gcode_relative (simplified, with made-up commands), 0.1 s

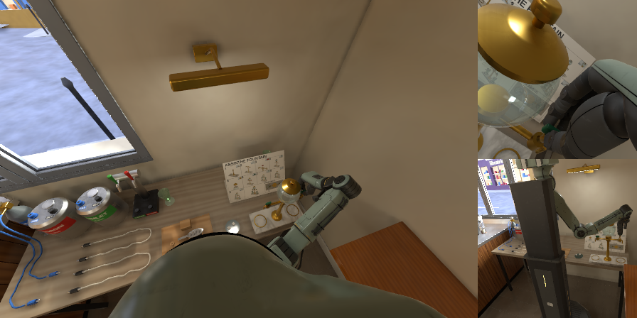R 382 -467 306, -1 -1 -100, 100 0 -1, 3, tips 19 44 148, 31 66 150, 8 66 150, -13 52 67. Base. Head -18 50. Camera 103 -24 1042, 61 -20 -77, -31 -95 0

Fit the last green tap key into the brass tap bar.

G91 G1 X1.8 Y-0.2 Z-2.7 A0.2 B-1.1 C0.0 S0.0
